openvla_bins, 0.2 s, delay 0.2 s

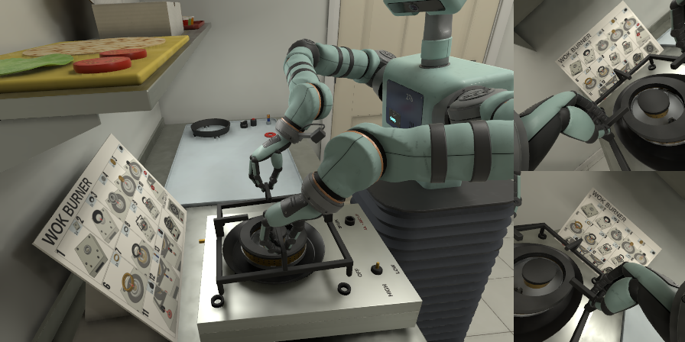R 22 33 701, 4 94 35, -100 6 -5, 2, tips 10 32 104, 18 46 105, 4 47 105. L 43 123 527, 3 81 59, 100 -7 5, 2, tips 13 -32 104, 20 -47 106, 5 -47 105. Base. Camera 537, -4 -88 -47

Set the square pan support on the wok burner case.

127 131 129 129 128 129 0 128 128 128 128 127 127 128 127 127 128 131 129 129 128 129 0 128 128 128 128 128 128 128 128 128 128 128 128
